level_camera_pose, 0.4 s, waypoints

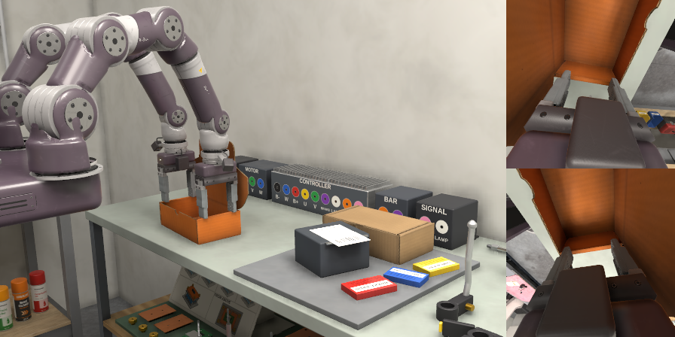R -102 387 1353, 0 100 1, 82 0 57, 74. L -223 387 1521, 0 100 0, -82 0 -57, 73. Base. Camera 464, -1 21 98, 100 3 0
R474597588500600501582500557074 L444597630500600500418500443073 B500500500

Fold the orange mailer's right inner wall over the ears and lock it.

R475591586501600500585499553073 L442590633501600501418501443073
